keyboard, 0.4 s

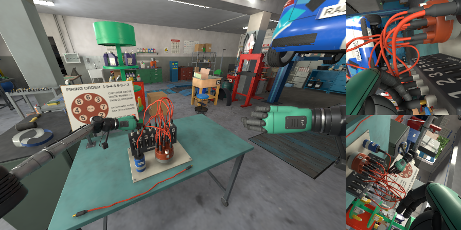R 274 198 357, -15 33 93, -98 5 -18, 24, tips 15 27 124, 23 66 126, 6 67 125, -10 40 66, -21 39 60. L -218 376 611, 14 51 85, -99 12 8, 8, tips 15 -36 124, 24 -59 125, 7 -57 125, -10 -43 56, -22 -42 51. Base. Head 0 22. Camera 1383, 0 44 90, 100 0 0

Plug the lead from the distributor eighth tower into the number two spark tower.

L> f3 x8 thumb 1 -4 -2 index 0 2 0
